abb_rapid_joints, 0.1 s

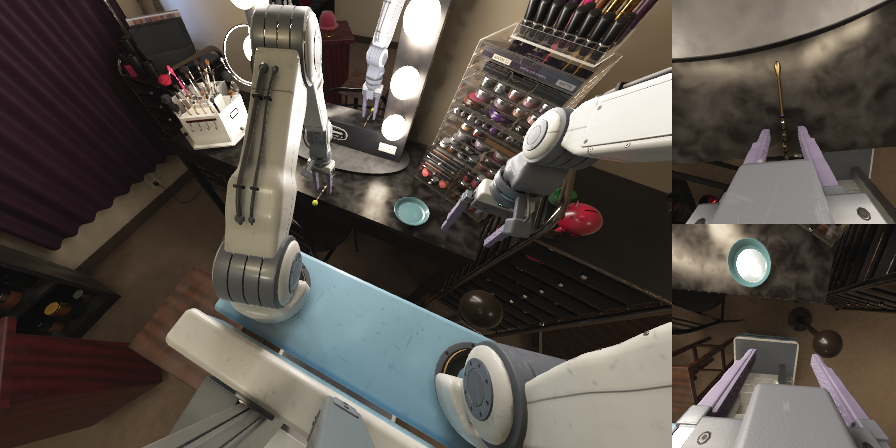R joints -12 4 132 0 44 12, 558 -126 232, 0 0 -100, 0 -100 0, 80. L joints 17 52 104 0 24 -17, 692 310 14, 0 0 -100, 0 -100 0, 40. Torso joints 674. Camera 221 30 660, 47 23 -86, 44 -90 0
T_ROB_R: MoveAbsJ [-12.1,3.6,132.3,0.0,44.1,12.1], vmax, fine, tool0;
T_ROB_R: g_MoveTo 80.0;
T_ROB_L: MoveAbsJ [16.9,51.7,104.4,0.1,23.8,-17.0], vmax, fine, tool0;
T_ROB_L: g_MoveTo 40.0;
Set_torso [673.6];

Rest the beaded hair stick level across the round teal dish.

T_ROB_R: MoveAbsJ [-12.1,3.7,132.2,0.0,44.1,12.1], vmax, fine, tool0;
T_ROB_L: MoveAbsJ [17.0,52.7,104.1,0.1,23.2,-17.1], vmax, fine, tool0;
